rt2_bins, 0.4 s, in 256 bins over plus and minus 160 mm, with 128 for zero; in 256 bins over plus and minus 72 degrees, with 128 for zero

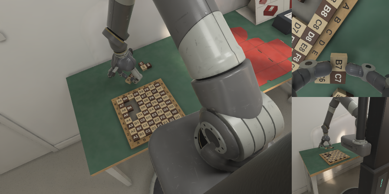R 572 147 67, 2 1 -100, 79 61 3, 21, tips 0 -26 159, 30 102 173, 0 18 161, -30 100 174. Base. Camera -39 189 775, 55 -10 -83, -34 -93 -12

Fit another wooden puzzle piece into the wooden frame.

0 87 146 127 128 128 100 245 128 128 128 128 124 129 128 128 128 128 124 129 128 128 128
